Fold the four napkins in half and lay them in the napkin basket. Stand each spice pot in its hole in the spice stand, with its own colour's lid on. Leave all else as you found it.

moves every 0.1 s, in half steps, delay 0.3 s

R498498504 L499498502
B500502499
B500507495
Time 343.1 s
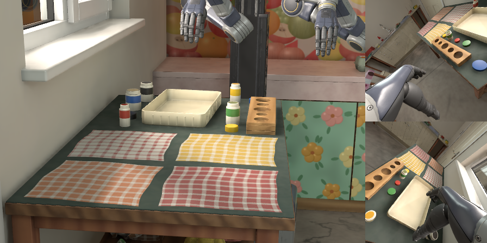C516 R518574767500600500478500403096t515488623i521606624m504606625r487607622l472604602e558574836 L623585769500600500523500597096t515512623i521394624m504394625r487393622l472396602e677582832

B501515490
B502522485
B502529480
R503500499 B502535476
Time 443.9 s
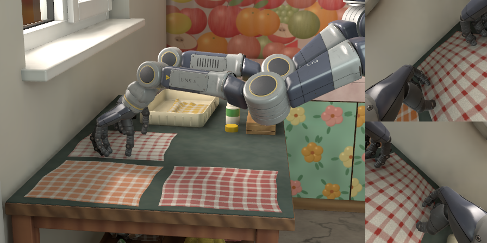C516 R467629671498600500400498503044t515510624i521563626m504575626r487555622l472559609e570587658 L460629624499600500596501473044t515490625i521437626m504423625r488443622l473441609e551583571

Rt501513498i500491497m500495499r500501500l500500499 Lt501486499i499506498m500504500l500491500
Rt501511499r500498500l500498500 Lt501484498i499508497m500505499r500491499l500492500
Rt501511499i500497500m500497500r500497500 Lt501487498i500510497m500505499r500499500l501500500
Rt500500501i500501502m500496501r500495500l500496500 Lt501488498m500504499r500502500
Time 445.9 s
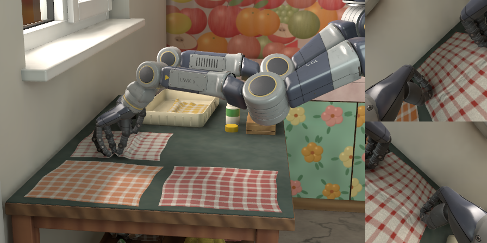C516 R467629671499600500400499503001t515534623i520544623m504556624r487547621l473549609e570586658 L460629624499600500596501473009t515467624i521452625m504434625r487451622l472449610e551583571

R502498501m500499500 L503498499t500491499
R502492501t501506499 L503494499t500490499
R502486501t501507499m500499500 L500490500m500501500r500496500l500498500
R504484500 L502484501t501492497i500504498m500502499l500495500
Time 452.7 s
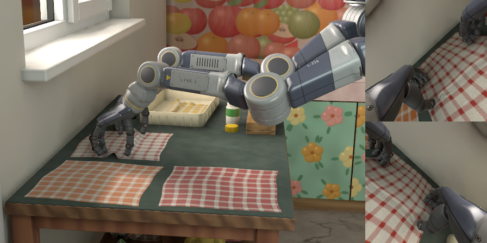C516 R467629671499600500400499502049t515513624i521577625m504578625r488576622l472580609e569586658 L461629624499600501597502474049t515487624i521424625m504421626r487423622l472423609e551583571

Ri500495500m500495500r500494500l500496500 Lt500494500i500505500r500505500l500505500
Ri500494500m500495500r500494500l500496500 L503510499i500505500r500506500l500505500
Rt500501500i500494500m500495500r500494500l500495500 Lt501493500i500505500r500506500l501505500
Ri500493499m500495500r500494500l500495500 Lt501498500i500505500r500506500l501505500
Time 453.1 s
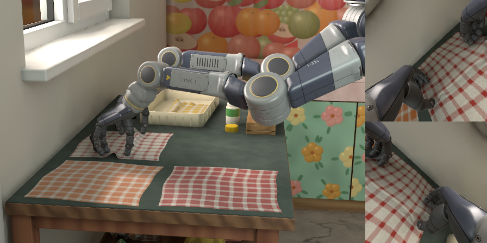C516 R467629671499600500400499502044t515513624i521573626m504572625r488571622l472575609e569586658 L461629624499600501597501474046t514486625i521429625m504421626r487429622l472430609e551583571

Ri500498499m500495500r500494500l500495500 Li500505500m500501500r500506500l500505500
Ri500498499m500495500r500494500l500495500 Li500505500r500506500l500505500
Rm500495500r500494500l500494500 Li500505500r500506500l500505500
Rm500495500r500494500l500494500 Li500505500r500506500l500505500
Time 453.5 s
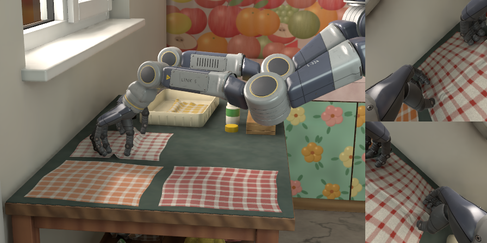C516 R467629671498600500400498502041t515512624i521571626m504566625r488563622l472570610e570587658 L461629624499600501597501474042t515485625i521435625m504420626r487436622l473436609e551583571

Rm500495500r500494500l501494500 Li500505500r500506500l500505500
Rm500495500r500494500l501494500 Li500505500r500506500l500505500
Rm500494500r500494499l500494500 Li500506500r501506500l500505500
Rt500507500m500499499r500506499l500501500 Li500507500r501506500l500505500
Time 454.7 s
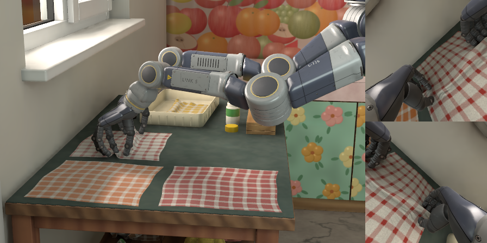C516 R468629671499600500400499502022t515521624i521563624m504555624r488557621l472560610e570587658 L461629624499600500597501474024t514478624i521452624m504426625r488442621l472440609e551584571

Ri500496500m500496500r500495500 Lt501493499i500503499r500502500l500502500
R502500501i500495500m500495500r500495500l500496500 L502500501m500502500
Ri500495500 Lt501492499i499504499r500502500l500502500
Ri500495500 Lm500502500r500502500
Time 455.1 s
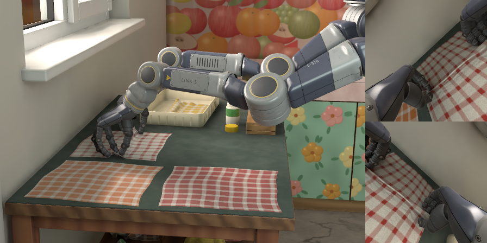C516 R467629671499600500400499502022t515519624i521561625m504551625r487552621l472552610e569586658 L461630624499600500597501474014t515471623i521454623m504429624r487443622l472442609e551584571

Ri500495500 Lt501492498m500502500r500502500l500502500
Ri500495500 Li500504498m500502500r500502500l500502500
Ri500494499 Lt501491498m500502500r500502500l500502500
Ri500494499 Lt501489497i500505498m500502500
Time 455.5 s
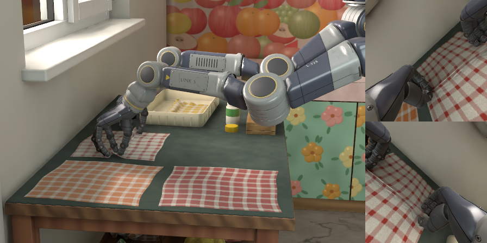C516 R467629671499600500400499502016t515520624i521556626m504547626r487547622l472549610e569586658 L461629624499600500597501474012t515470624i520455624m504431624r487445622l472444609e551583571

Rt500508500i500498499 Lt501488497i499506498m500502500
Rt500513499i499497499m500497499 Lr500501500l500501500
Rt501518497i499495498m500496498 L502500501t501487497m500502500r500502500l500502500
Rt501517496i499493497m500496497
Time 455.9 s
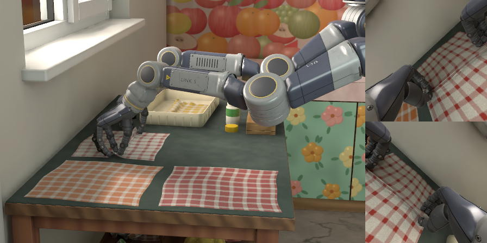C516 R467629671499600500400499502013t515520624i521549625m504547626r487547621l472549610e570587658 L461629624499600500597501474009t515468624i521455624m504433624r487448622l472446609e551583571

R502498501
Ri499493497m501497498 Lt501487496m500501500r500501500
R502498501m501497499 Lm500501500l500501500
hold
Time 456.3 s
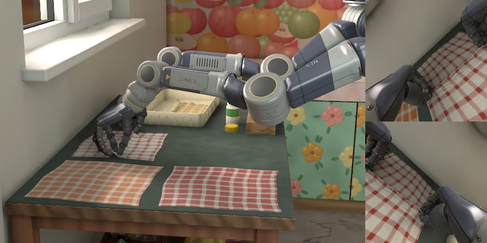C516 R467629671499600500400499502000t516531623i521548625m504546625r487547621l472549610e570587658 L461629624499600500597501474008t515467624i520454624m504435624r487449622l472447609e551583571

L503500499
Rt501511497i500492497 Lm500501500
hold
Rt501512497
Lr500501500
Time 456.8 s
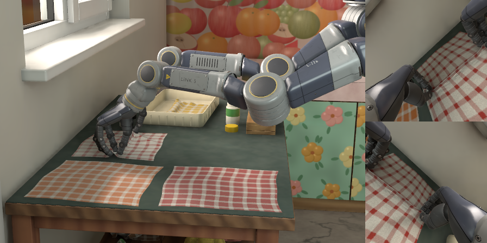C516 R467629671499600500400499502000t516532623i520548625m504545625r487547621l472549610e570586658 L461629624499600500597501474007t515467624i520453624m504436624r487450622l472449609e551583571

hold
L502500501
Rt500513496i499492496
hold
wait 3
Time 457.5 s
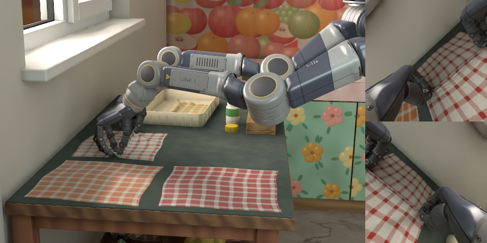C516 R467629671499600500400499502000t516532624i521548625m504546625r487547621l472549610e570586658 L461629624499600500597501474006t515467624i520453624m504437624r487451622l472449609e551583571

hold
R504490500 L503490499
R504478500 L503478499
R502464501 L503466499
R502456501 L503456499
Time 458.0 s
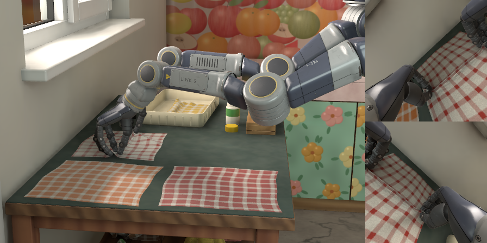C516 R467629671499600500400499502000t516533623i521548625m504546625r487547621l472549610e570586658 L461629624499600500597501474006t515467624i521453624m504437624r487451622l472449609e551583571

R504454502 L503452499
R504456502 L503454499
R501456503 L502456501
R503454504 L502456501
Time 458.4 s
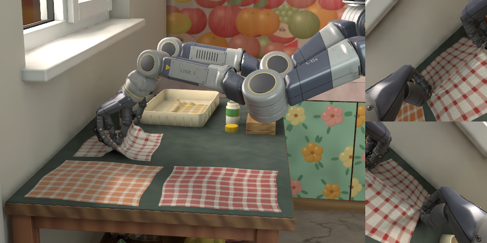C516 R467621671499600500400499502000t516533623i521548625m504546625r487547621l472549610e569585657 L461621624499600500597501474005t514465623i521453625m504437624r487451622l472449609e550581570

R505452503 L504452500
R506450501 L505452498
R506454501500502500500 L506452497
R509454500 L508454497e493474496
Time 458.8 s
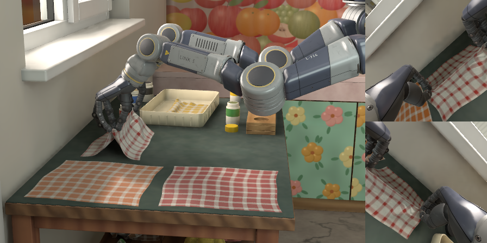C516 R467612671499600500400499502000t516533623i521548625m504546625r487547621l472549610e567581657 L461612624499600500597501474005t515465623i521452625m504437624r487451622l472449609e549577570

R509458500 L508458497
R509460500 L508462497
R516464499 L513464496500502500500
R522468498500502500500e501488485 L519466494
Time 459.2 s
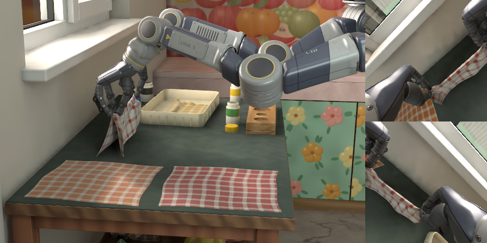C516 R469601671499600500400499503000t516533623i521548625m504546625r487547621l472549610e566577656 L462601623499600500597501474005t515465623i521452625m504437624r487451622l472449609e547573569

R529468497 L526468493500502500500
R537468494500502500500 L533470493
R543472495 L539472491500502500500
R546476495500502500500 L542476493
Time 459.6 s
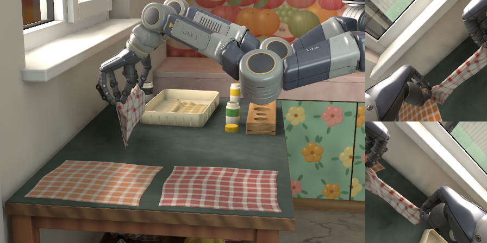C516 R472594671499600500400499504000t516533623i521548625m504546625r487547621l472549610e566574653 L464594622499600500596501473005t515465623i521452625m504437624r487451622l472449609e547570567

R546482495 L542482493498502499500
R544488494501502498500 L540488492498504499500
R541492494 L538492493
R541496494500502500500 L538496493501502498500e508510480
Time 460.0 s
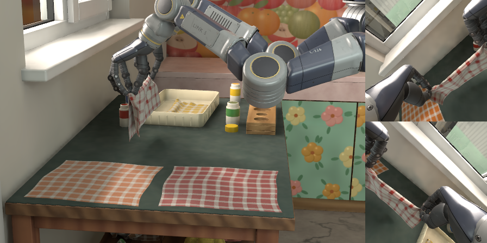C516 R481588669498600500400498505000t516533623i521548625m504546625r487547621l472549610e569576648 L473588621498600501596502472005t515465623i521452625m504437624r487451622l472449609e548571562

R541496494 L538498493e509508478
R544496494499502497500 L539496494500502500500
R544496494 L540496492
R544498494500502500500 L540498492498502499500
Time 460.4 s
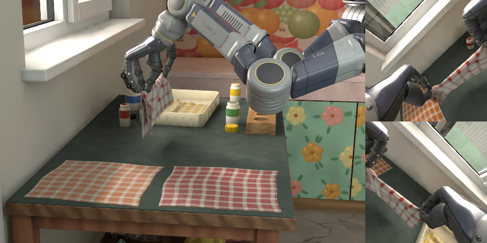C516 R490587667498600500400498507000t516533623i521549625m504546625r487547621l472549610e573580644 L481587619499600501595501470005t515465623i521452625m504437624r487451622l472449609e549573558

R544498494 L542498493498504499500
R544498494500502500500 L542498493
R546498495501502498500e521512482 L542498493501502498500
R546498495501502498500 L540498492501502498500
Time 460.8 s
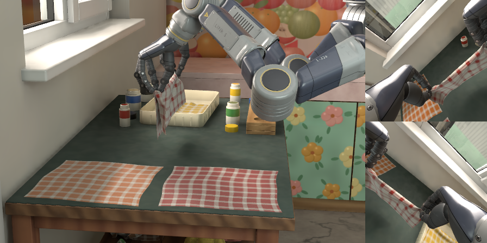C516 R499586665499600500400499508000t516533623i521549625m504546625r487547621l472549610e578584640 L489586617499600500595501469005t515465623i521452625m504437624r487451622l472449609e552576553

R541500494500502500500 L538498493500502500500
R534500495500502500500 L534500495
R526498498 L524500497
R519500499 L516500499498502499500e502498492
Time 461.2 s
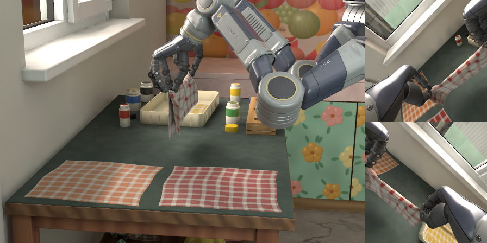C516 R508585663499600500400499510000t516533623i521549625m504546625r487547621l472549610e582587636 L498586615499600501594501467005t515465623i521452625m504437624r487451622l472449609e554579550

L509500500
R504500502
hold
hold
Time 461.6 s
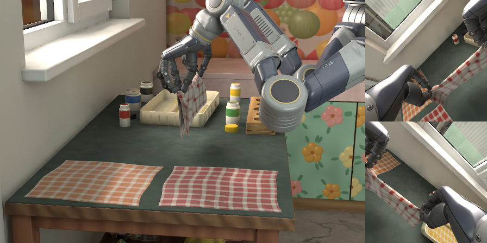C516 R513586662499600500401499510000t516533623i521549625m504546625r487547621l472549610e585589635 L502586614499600500594501466005t515465623i521452625m504437624r487451622l472449609e555580548

hold
hold
hold
hold
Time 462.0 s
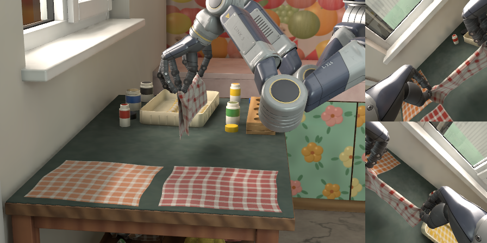C516 R513586662499600500401499510000t516533623i521549625m504546625r487547621l472549610e585589635 L502586614499600500594501466005t515465623i521452625m504437624r487451622l472449609e555580548

hold
hold
hold
hold
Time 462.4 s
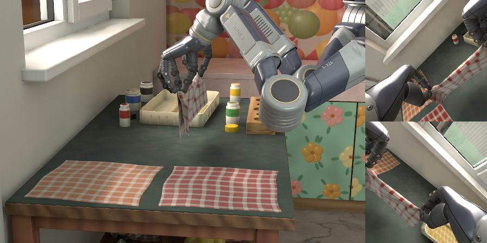C516 R513586662499600500401499510000t516533623i521549625m504546625r487547621l472549610e585589635 L502586614499600500594501466005t515465623i521452625m504437624r487451622l472449609e555580548

R502498501 L502498501
L503496504
R502498501
R503498499 L501498503
L501498503
R502500501
hold
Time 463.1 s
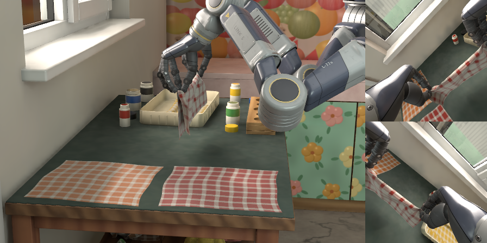C516 R513585662499600500401499510000t516533623i521548625m504546625r487547621l472549610e585589635 L502586615499600500594501466005t515465623i521452625m504437624r487451622l472449609e555580548

L504498502502500501500
hold
hold
hold
R502498501
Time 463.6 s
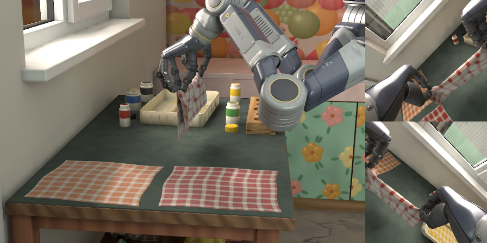C516 R513586662499600500401499510000t516533623i521548625m504546625r487547621l472549610e585589635 L502585615499600501594501466005t515465623i521452625m504437624r487451622l472449609e555580548

hold
B500495500
B500485500
B500474500
L503498511 B500464500
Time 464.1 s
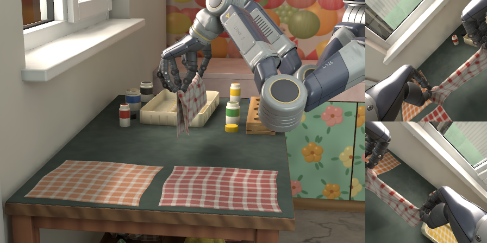C516 R513586662499600500401499510000t516533623i521548625m504546625r487547621l472549610e585589635 L502585615499600501594501466005t514465623i521452625m504437624r487451622l472449609e555580548

B500455500
B500448500
B500443500
B500438500
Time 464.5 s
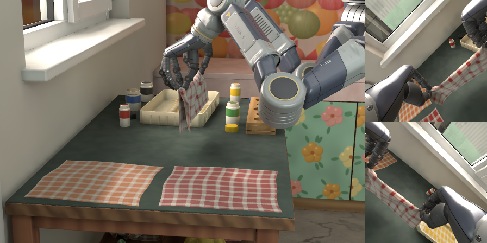C516 R514585672499600500401499510000t516533623i521548625m504546625r487547621l472549610e586589645 L504586625499600501594501466005t514465623i521452625m504437624r487451622l472449609e556580558

B500435500
B500434500
B500435500
B500438500
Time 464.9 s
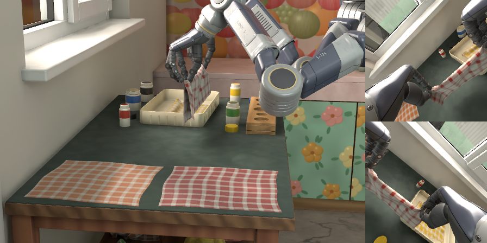C516 R518585697499600500401499510000t516533623i521548625m504546625r487547621l472549610e590589670 L507586650499600501594501466005t514465623i521452625m504437624r487451622l472449609e560580583

B500442500
B500447499
B500454499
B500463500
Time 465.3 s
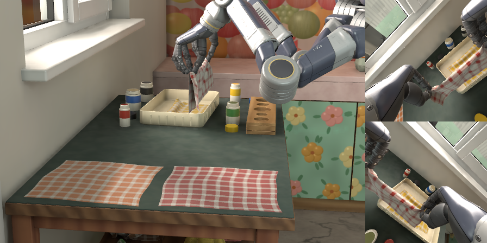C516 R521586726499600500401499510000t516533623i521548625m504546625r487547621l472549610e594589699 L511586679499600501594501466005t514465623i521452625m504437624r487451622l472449609e564580612

B500472500
B500482500
hold
hold
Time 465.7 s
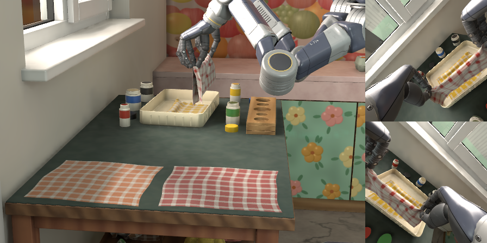C516 R524586747499600499401499510000t516533623i521548625m504546625r487547621l472549610e597589719 L514586700499600500594501466005t514465623i521452625m504437624r487451622l472449609e566580632

hold
hold
hold
hold
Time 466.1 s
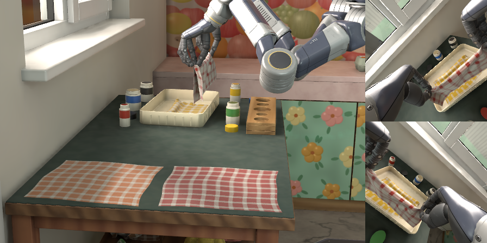C516 R525586751499600500401499510000t516533623i521548625m504546625r487547621l472549610e597589724 L514586704499600501594501466005t514465623i521452625m504437624r487451622l472449609e567580637

hold
hold
hold
R505506503 L505506503
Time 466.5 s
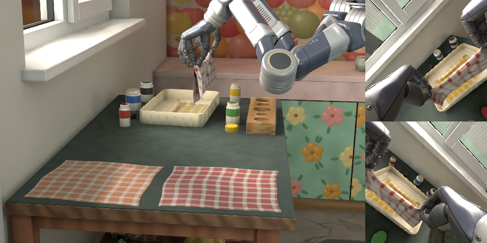C516 R525585751499600500401499510000t516533623i521548625m504546625r487547621l472549610e597589724 L514586704499600501594501466005t514465623i521452625m504437624r487451622l472449609e567580637

R507514504 L507512504
R508520502 L510520503
R510524503 L510524503
R507528504 L507526504
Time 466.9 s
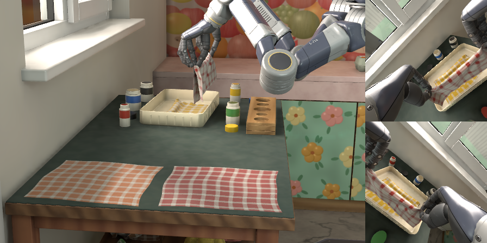C516 R525586751499600500401499510000t516533623i521548625m504546625r487547621l472549610e597590724 L514586704499600501594501466005t514465623i521452625m504437624r487451622l472449609e567581637

R505528503 L505526503
R504528502 L505528503
R503528504 L503528504
R501528503 L499528502
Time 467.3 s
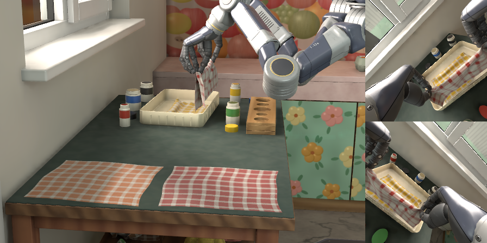C516 R526592751499600500401499510000t516533623i521548625m504546625r487547621l472549610e600594725 L516591704499600501594501466005t514465623i521452625m504437624r487451622l472449609e569584636

R496528503 L496528503
R492524503 L494524503
R491520504 L489520503
R484518505 L484518505
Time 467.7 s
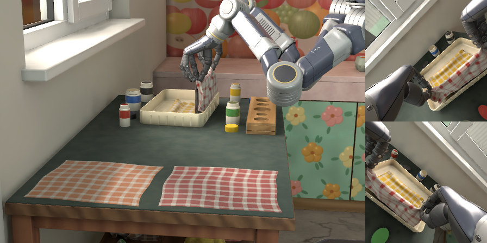C516 R526598752499600500401499511000t516533623i521548625m504546625r487547621l472549610e603599726 L516598705499600501594501466005t514465623i521452625m504437624r487451622l472449609e571589636

R478516507 L478516507e494492503
R476514508 L476514508498500499500e492492507
R476514508500500500500 L477514506e492496511
R478516507501500498500 L478514507
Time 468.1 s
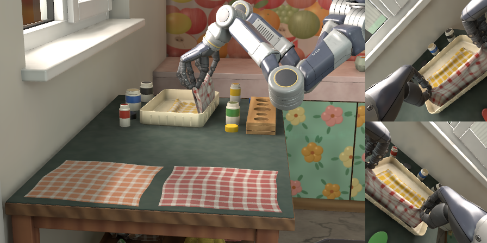C516 R523603752499600500401499510000t516533623i521548625m504546625r487547621l472549610e604600727 L513603705499600501594501466005t514465623i521452625m504437624r487451622l472449609e573591637

R478516507499500497500 L478514507499500497500
R478514507 L478516507
R478516507499500497500 L478516507499500497500
R481518506e487490502 L479516505
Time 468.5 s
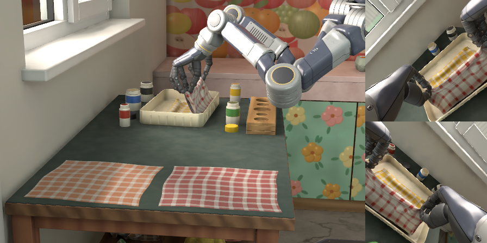C516 R518607753500600500401500510000t516533623i521548625m504546625r487547621l472549610e602600729 L507607707500600500594500466005t514465623i521452625m504437624r487451622l472449609e571590638

R482518504499500497500 L482518504499500497500
R484520505499500497500 L485520503
R486520506501500498500 L484518505499500497500
R487520504501500498500 L486518506
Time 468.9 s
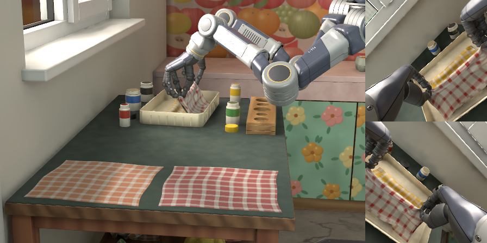C516 R513611755503600500401503510000t516533623i521548625m504546625r487547621l472549610e599598730 L502611708502600499594497466005t514465623i521452625m504437624r487451622l472449609e569589641

R489516503499500497500 L489516503498500499500
R494510503 L495512502
R496506503 L499506502500500500500
L500502500
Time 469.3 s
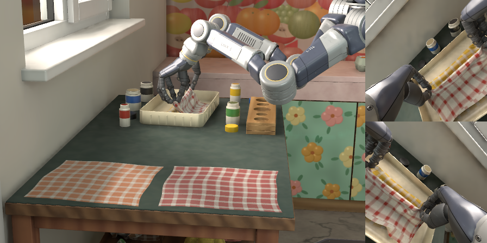C516 R509616755505600500401505510000t516533623i521548625m504546625r487547621l472549610e597598732 L498615709505600499594495466005t514465623i521452625m504437624r487451622l472449609e568589644

L502500501
hold
hold
hold
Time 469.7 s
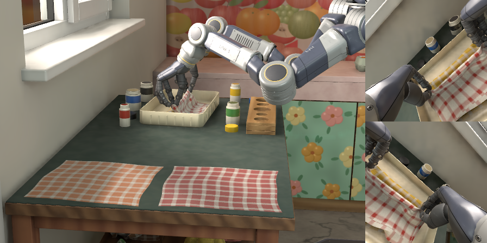C516 R507617756506600499401506510000t516533623i521548625m504546625r487547621l472549610e596598732 L497618709505600498594494466005t514465623i521452625m504437624r487451622l472449609e568589645

R506492501 L504492500
R510486498501500503500 L510484498
R514478498 L514476498501500503500
R517474498500500504500 L517472498502500505500
R517470498500500504500 L517472498502500505500
R519472499502500505500 L517472498502500505500e502492488
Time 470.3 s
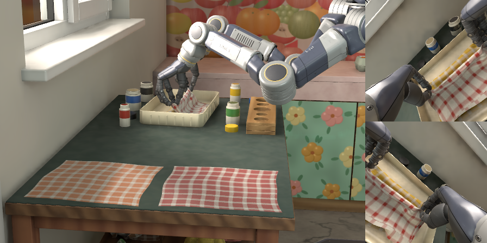C516 R508616756505600499401505510000t516533623i521548625m504546625r487547621l472549610e597598732 L498616709505600498594494466005t514465623i521452625m504437624r487451622l472449609e568589644

R519472499 L517470498
R520472497501500503500 L520470497501500503500
R518472496501500503500 L520472497501500503500
R520472497 L520472497
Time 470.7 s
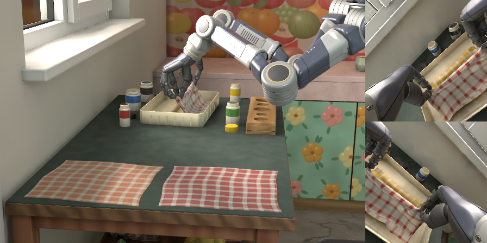C516 R512610755501600500401501511000t516533623i521548625m504546625r487547621l472549610e599598730 L501610708501600500594499466005t514465623i521452625m504437624r487451622l472449609e569589642

R519472499 L519472499
R519472499 L519472499
R519472499 L520472497
R522474498 L521474495
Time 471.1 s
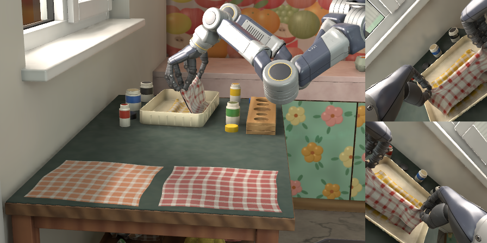C516 R515604754500600501401499510000t516533623i521548625m504546625r487547621l472549610e600598729 L505604707499600500594501466005t514465623i521452625m504437624r487451622l472449609e569588640

R522476496 L522476496
R525478495e502492488 L524478497
R527480496e505494487 L527480496
R530482495 L530482495
